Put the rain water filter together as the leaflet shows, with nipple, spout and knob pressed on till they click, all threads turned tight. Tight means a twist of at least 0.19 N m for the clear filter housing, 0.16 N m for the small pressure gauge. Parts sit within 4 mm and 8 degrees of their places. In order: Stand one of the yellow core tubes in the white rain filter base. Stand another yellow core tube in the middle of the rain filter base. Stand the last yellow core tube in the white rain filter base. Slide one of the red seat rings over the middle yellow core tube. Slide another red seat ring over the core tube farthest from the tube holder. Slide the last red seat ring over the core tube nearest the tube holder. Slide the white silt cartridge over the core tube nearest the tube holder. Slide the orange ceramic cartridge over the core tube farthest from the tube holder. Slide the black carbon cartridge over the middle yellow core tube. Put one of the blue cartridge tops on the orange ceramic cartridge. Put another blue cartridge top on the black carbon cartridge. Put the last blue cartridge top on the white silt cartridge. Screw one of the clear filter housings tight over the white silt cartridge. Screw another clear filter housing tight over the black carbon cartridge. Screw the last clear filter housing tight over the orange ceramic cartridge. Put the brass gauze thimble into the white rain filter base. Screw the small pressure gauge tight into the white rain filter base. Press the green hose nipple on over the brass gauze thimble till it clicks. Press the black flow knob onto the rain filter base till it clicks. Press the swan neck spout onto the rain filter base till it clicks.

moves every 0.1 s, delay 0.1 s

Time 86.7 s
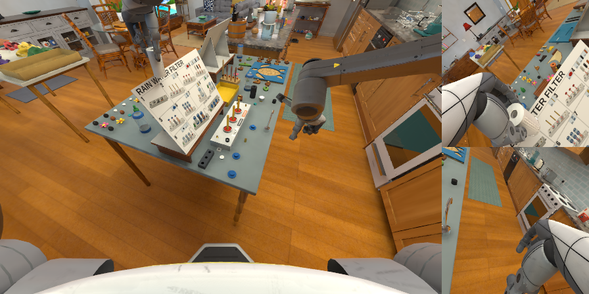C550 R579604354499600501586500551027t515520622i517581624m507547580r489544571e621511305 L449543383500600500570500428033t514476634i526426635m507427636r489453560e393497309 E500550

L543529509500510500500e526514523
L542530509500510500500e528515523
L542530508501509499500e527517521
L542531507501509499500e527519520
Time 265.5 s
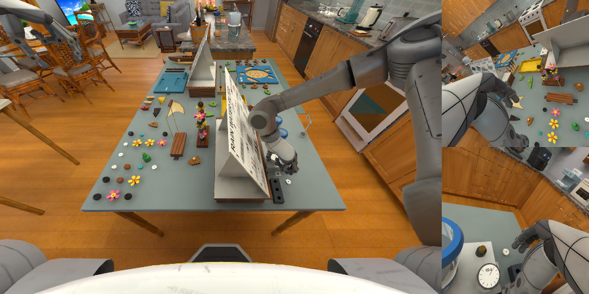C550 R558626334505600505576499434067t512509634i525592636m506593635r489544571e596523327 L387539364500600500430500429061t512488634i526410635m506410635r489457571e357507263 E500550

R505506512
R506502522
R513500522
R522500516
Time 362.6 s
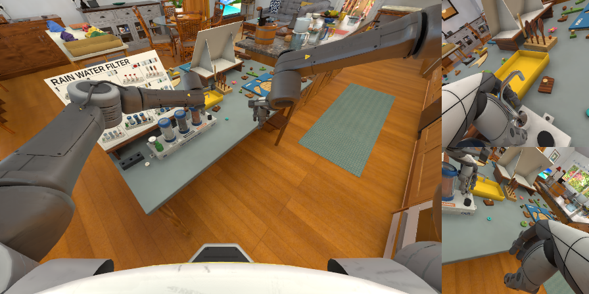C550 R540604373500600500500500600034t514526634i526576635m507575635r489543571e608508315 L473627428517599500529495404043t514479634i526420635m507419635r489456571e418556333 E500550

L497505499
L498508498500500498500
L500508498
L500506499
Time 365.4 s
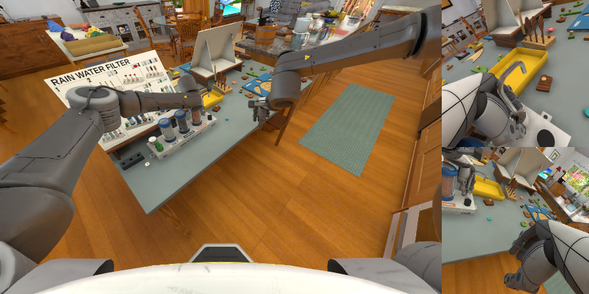C550 R540604373500600500500500600034t514526634i526576635m507575635r489543571e608508315 L473631428524597498528491404024t515471634i526429635m506431635r489455562e416559332 E500550

L500492499t501484496r500499499
L500489498t501484496
L500488498t500484496
L500491499t500484496
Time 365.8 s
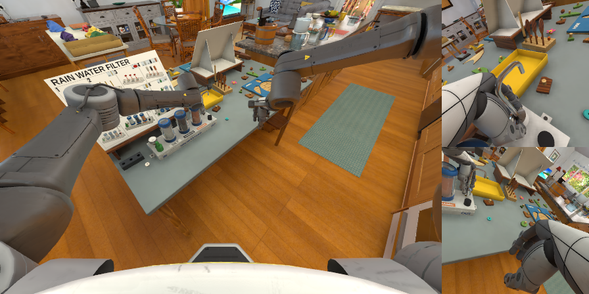C550 R540604373500600500500500600034t514526634i526576635m507575635r489543571e608508315 L473627428524597498527491404024t515471634i525430635m506431635r489454560e416557332 E500550

Lt500484496
L499499498t500484496
Lt500484496
L499500498t500484496
L500502498500502501500t500484496
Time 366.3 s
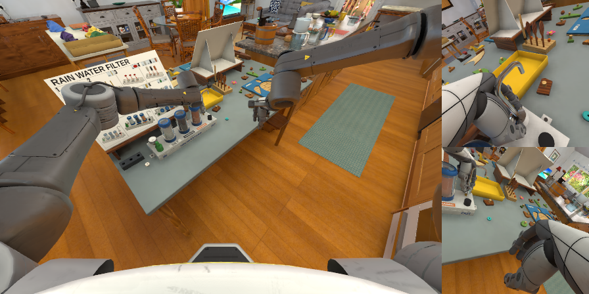C550 R540604373500600500500500600034t514526634i526576635m507575635r489543571e608508315 L473626428524597498527491404024t515471634i525430635m506431635r489454560e415556332 E500550

L500505499500504502500t500484496
L499505499500504501500t500484496
L500504498t500484496
L500503498t500484496
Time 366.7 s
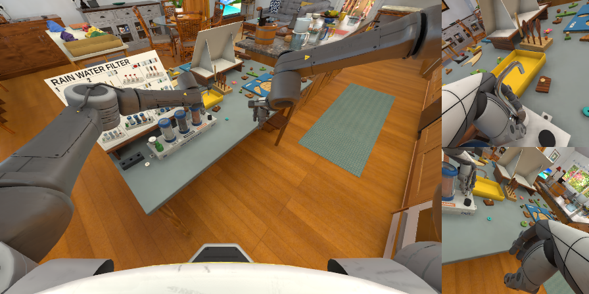C550 R540604373500600500500500600034t514526634i526576635m507575635r489543571e608508315 L473628428522597497524492403024t515471634i525430635m506431635r489454560e416557333 E500550

L500503498t499484496
L499504499t499484496
L500506498t499484496
L500506498t499484496e506503501
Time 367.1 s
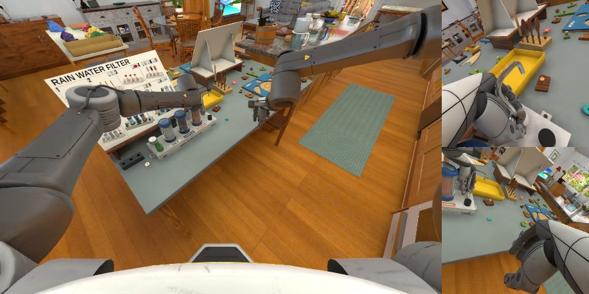C550 R540604373500600500500500600034t514526634i526576635m507575635r489543571e608508315 L473630428522597497523492403024t515471634i525430635m506431635r489454560e416558333 E500550

L500505498t499484496
Lt499484496
Lt499484496
Lt499484496i499509498
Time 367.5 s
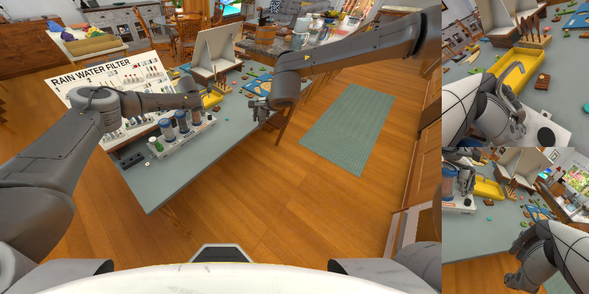C550 R540604373500600500500500600034t514526634i526576635m507575635r489543571e608508315 L473632428522597497523492403024t515471634i525430635m506431635r489454560e417559333 E500550

Lt499484496
Lt499488497i499506498m500506498
L500501498t500496499i500502499m500502499
L500500498t500501500i500499500m500499500
hold
Lt500501500i499499500m500499500
Lt500501500
Lt500503500i500497500m500497500
Lt499505500i500494500m500492500r500501503
L499498499t499503500m501491500r500502506
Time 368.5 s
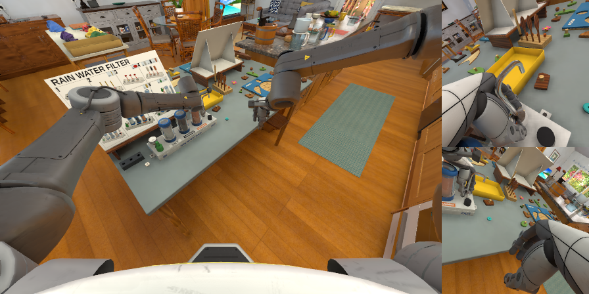C550 R540604373500600500500500600034t514526634i526576635m507575635r489543571e608508315 L473632428522597497523492403031t514474634i525426635m506428635r489454560e417559333 E500550

L499494499i500497500m501491500r500503507
L499490499500500501500r500501506
L501488498501499503500m500501500r500500505
L502488497503498505500r500500503
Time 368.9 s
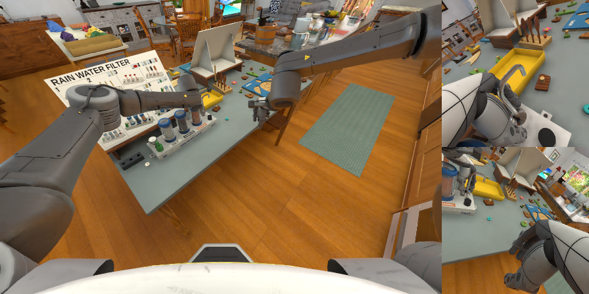C550 R540604373500600500500500600034t514526634i526576635m507575635r489543571e608508315 L473630428521598497523492403041t514477634i525422635m507418635r489456569e417558333 E500550

L502489497503497506500m500503500
L501490498503497506500
L501493499
hold
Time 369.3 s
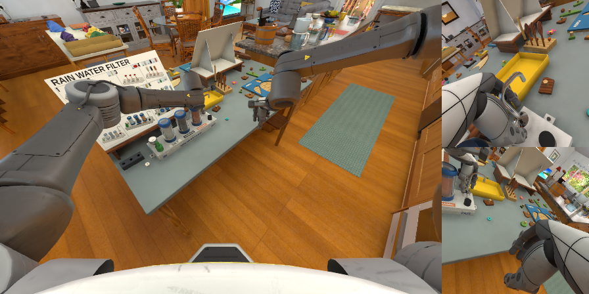C550 R540604373500600500500500600034t514526634i526576635m507575635r489543571e608508315 L473626428513599502528498404039t514477634i525422635m507421635r489457571e418555333 E500550

hold
hold
L500499498t500497500i500503500m500503500
L500500498t501494500i500507500m500506500
Lt501491500i500510500m500509500
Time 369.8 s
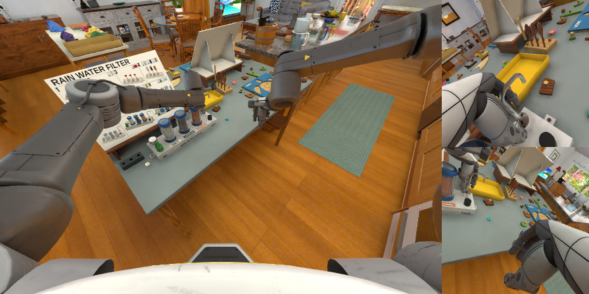C550 R540604373500600500500500600034t514526634i526576635m507575635r489543571e608508315 L473625428513599502528498404038t514476634i525422635m507422635r489457571e418555333 E500550

Li500504500
Lt501487497i500506498m500506498r500500499
Lt500501500i500501500m500501500r500500501
Lt500501501i500503501m500502501r500500501
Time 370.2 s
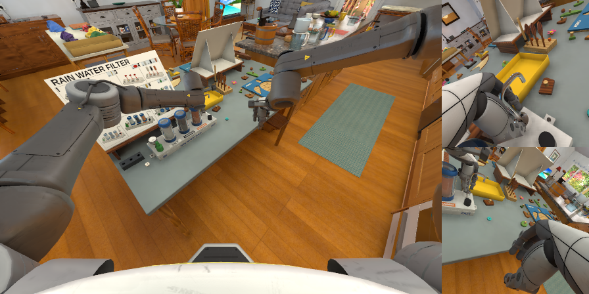C550 R540604373500600500500500600034t514526634i526576635m507575635r489543571e608508315 L473626428513599502528498404018t516466633i525431635m507432634r489457571e418555333 E500550

Lt499502501i500499501m500499501
Lt502476492i499511496m499511495r500500498
L499501498t500499500i500502500m500501500r500500499
L499503498t499499500i500501500m500500501
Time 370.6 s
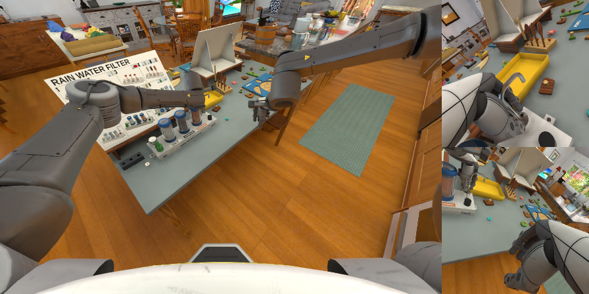C550 R540604373500600500500500600034t514526634i526576635m507575635r489543571e608508315 L473626428513599502528498404009t517461633i525435635m507435634r489457571e418555333 E500550

L499505499t500492497i499504498m500502499r500499498
L500506499t499504501i501498500m500499501r500500501
L500508498t499506502m500498502
L500511498t499507502m500497503
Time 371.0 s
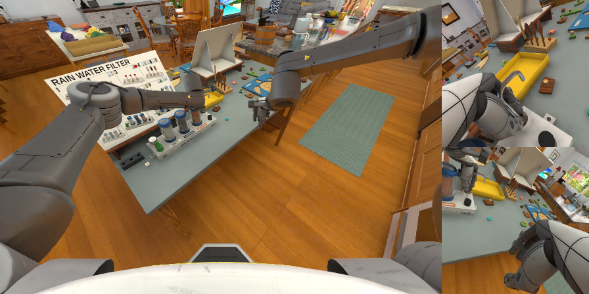C550 R540604373500600500500500600034t514526634i526576635m507575635r489543571e608508315 L473627428513599502528499404005t517459632i525439633m506436633r489456569e418556333 E500550

L500514498t499503501i500499501
L500516497m501495505
L500518496m501493506
L500519496t500499500m501492507
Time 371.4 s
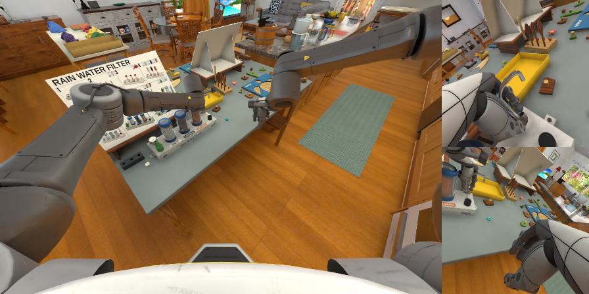C550 R540604373500600500500500600034t514526634i526576635m507575635r489543571e608509316 L473628430513599504528500404013t516466634i526434635m507439631r489457571e419557334 E500550

L501519496498500500500m500490508
Lm500490508
Lt500498500m500488509
Lm500487509
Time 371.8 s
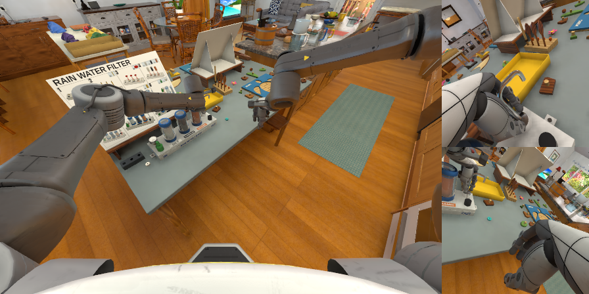C550 R540604374500600500500500600034t514526634i526576635m507575635r489543571e607509316 L473628430513599504528500404013t516466635i526435635m507439632r489457571e419558335 E500550

Lt501497499m501486509
Lt500498499i500498500m501483509
L501513496t500502499i500495500m500477509e504503500
L501507496t499507499i500492500m500471509
L500502497t498511500i500490500m500465508
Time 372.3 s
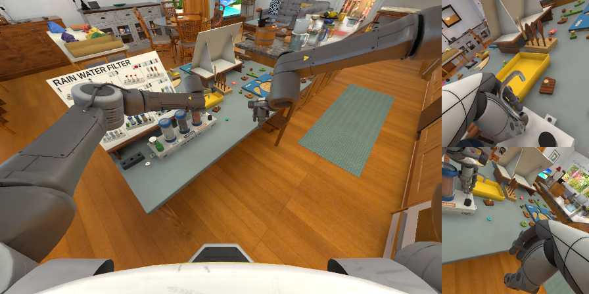C550 R540604374500600500500500600034t514526634i526576635m507575635r489543571e607509316 L473628430512599503528500404019t516467634i526431635m507432635r489457571e419557335 E500550

L500492498i500492500m500491498
L500486497t499506500m500508495
L500487496t500502500m500513496
Lm500508498
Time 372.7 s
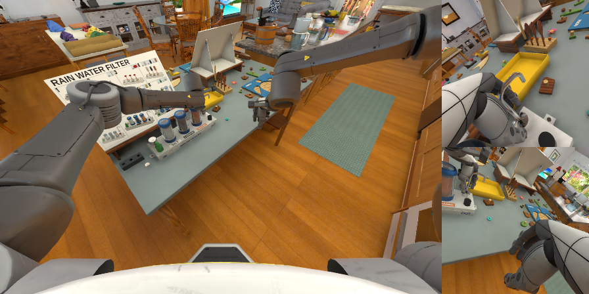C550 R540604373500600500500500600034t514526634i526576635m507575635r489543571e608508315 L473626428513599502528498404042t514477634i526422635m507416637r489457571e418555333 E500550

Lt500499500m500504499
L500500500
hold
hold
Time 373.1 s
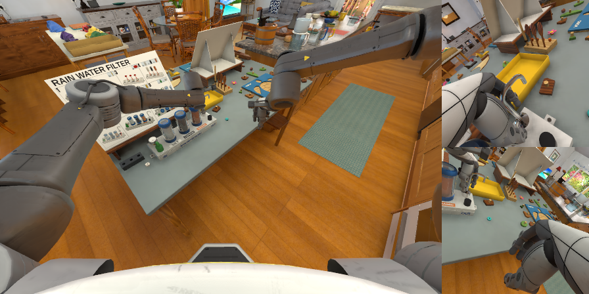C550 R540604373500600500500500600034t514526634i526576635m507575635r489543571e608509315 L473625428513599502528498404039t514477634i526422635m507422635r489457571e418555333 E500550

hold
L499498498
hold
hold
hold
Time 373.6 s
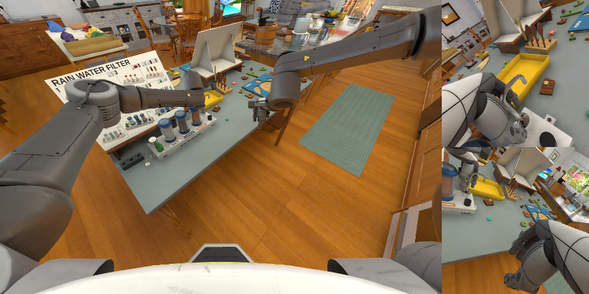C550 R540604373500600500500500600034t514526634i526576635m507575635r489543571e608509315 L473625428513599502528498404039t514477634i526422635m507422635r489457571e418555333 E500550

L498504499498500494500
L496510500496500489500
L496512500497499491500
L499512499
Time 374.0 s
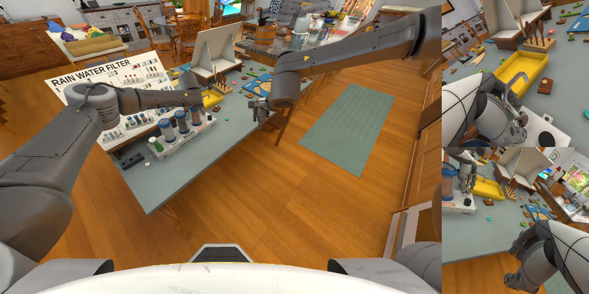C550 R540604373500600500500500600034t514526634i526576635m507575635r489543571e608509315 L473628428522597498527492404039t514477634i526422635m507422635r489457571e416557333 E500550

L501508498500500499500
L500506498
hold
hold
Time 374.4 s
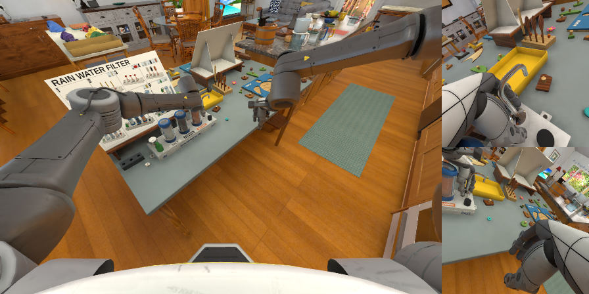C550 R540604373500600500500500600034t514526634i526576635m507575635r489543571e608509315 L473632428524597498527491404039t514477634i526422635m507422635r489457571e416560332 E500550

hold
L500500499t500498500i500504500m500504500
Lt501496500i500505500m500505500
Li500505500m500505500
Lt501496500i500505500m500505500
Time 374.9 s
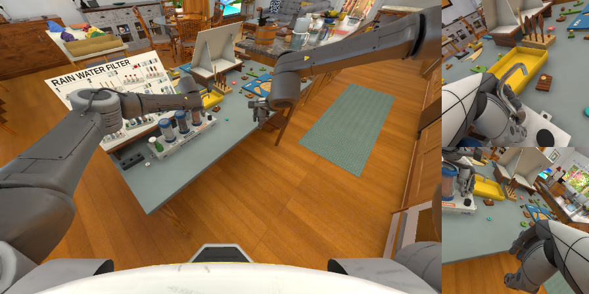C550 R540604373500600500500500600034t514526634i526576635m507575635r489543571e608509315 L473632428524597498528491404032t514474634i526426635m507426635r489457571e417560332 E500550

Lt501497500i500505500m500505500
Lt501497500i500505500m500505500
Li500502499m500502499
Lt500496499r500500497
Lt500496499i499501499
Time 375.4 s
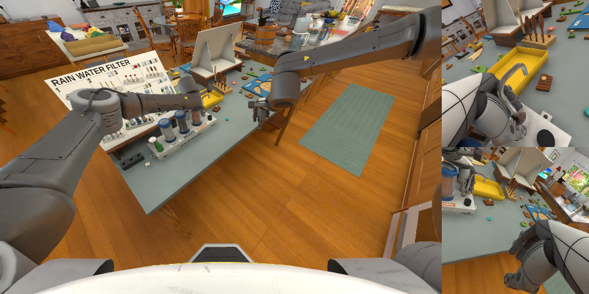C550 R540604373500600500500500600034t514526634i526576635m507575635r489543571e608509315 L473632428524597498528491404027t515473634i526429636m507429636r489457571e417560332 E500550

Lt500497499r500500497
Lr500499497
hold
hold
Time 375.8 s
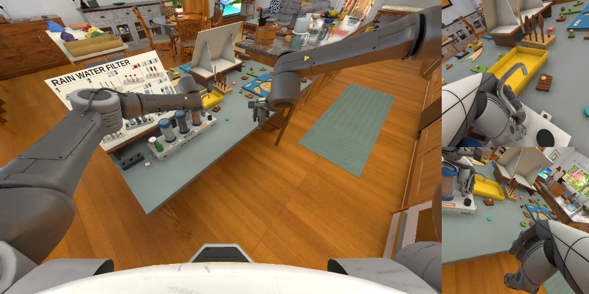C550 R540604373500600500500500600034t514526634i526576635m507575635r489543571e608509315 L473632428524597498528491404027t515472634i525428635m507429635r489456567e417560332 E500550

hold
L499498498
L499497498
hold
L500497498
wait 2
Lt500498500
L500499498t500499500i500501500m500501500
Lt500501500i500499500m500499500
hold
Lt500501500i500499500m500499500
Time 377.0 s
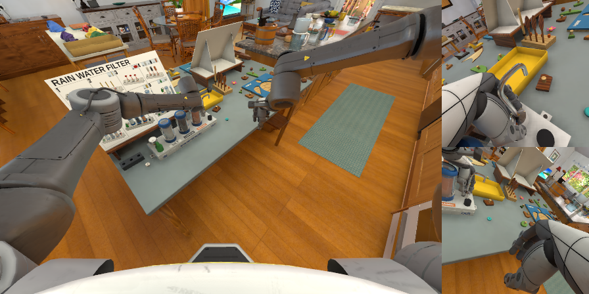C550 R540604373500600500500500600034t514526634i526576635m507575635r489543571e608509315 L473632428524597498528491404029t515473634i526427635m507428636r489456566e417560332 E500550

L499497499t500502500i500499500m500499500
L499488499t499503500i500497500m500497500e502492501
L500477498i500496500m500496500e500485502
L500463498m500495500r500501503e499480503
L500454499i500498500r500501504e500475503
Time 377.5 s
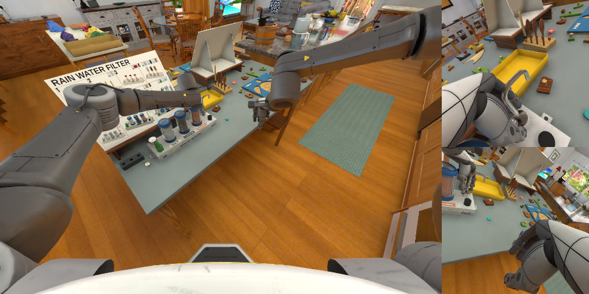C550 R540604373500600500500500600034t514526634i526576635m507575635r489543571e608508315 L473627428524597498528491404035t514475634i526424636m507425636r489456566e416556332 E500550

L501449503500500501500t500501500
L503450504500501503500r500500502
L505451496500501504500
L508455484500500505500r500500501
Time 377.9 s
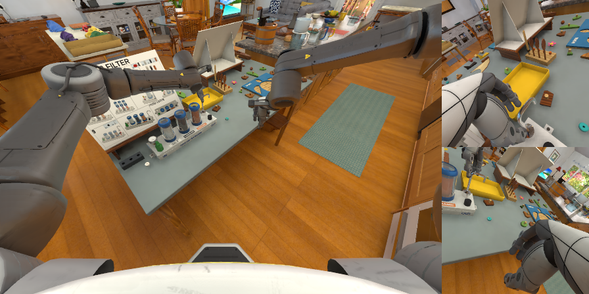C550 R540603373500600500500500600034t514526634i526576635m507575635r489543571e608508315 L473606430522597498527492404038t514476634i526422636m507421636r489457570e415544333 E500550

L509462471500500505500r500500501e494472496
L510471460500500505500e491474495
L510480453500501506500
L510488450500501506500
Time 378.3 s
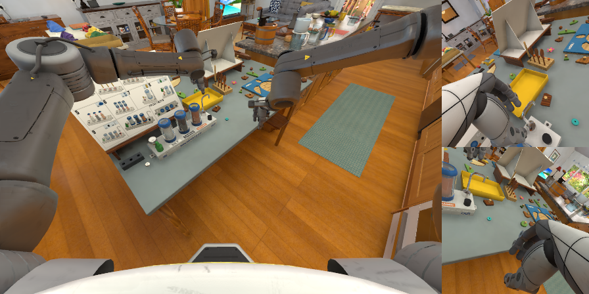C550 R540604373500600500500500600034t514526634i526576635m507575635r489543571e608508315 L477590419516599499528495404039t514477634i526422636m507421636r489457571e411532331 E500550

L509494450500500506500
L509498449499500506500e495489496
L510501448499500506500e498489497
L509503449499500505500e500491498
